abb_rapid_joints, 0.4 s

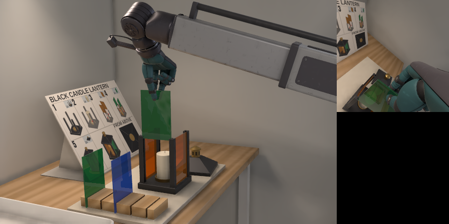R joints -15 106 243 -38 -105 84, 756 78 1068, 0 0 -100, 18 -98 0, 0, tips 15 42 121, 23 53 121, 6 53 122, -8 29 64, -17 31 56. Torso joints 571. Camera 39 1018 1256, 57 -80 -20, -81 -58 -2
MoveAbsJ [-15.2,105.9,243.2,-38.3,-105.4,84.3], vmax, fine, tool0;
g_MoveTo 0.0;
Set_thumb [14.5,41.6,121.3];
Set_index [22.9,53.1,120.7];
Set_middle [6.0,53.2,122.2];
Set_ring [-8.2,28.8,63.9];
Set_little [-17.2,31.1,56.3];
Set_torso [570.5];

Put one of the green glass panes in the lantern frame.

MoveAbsJ [-15.2,102.9,231.1,-37.7,-102.4,86.6], vmax, fine, tool0;
Set_thumb [20.9,79.6,95.3];
Set_index [18.8,34.1,111.8];
Set_middle [4.6,33.1,109.2];
Set_ring [-8.2,29.1,62.8];
Set_little [-16.5,31.0,57.3];
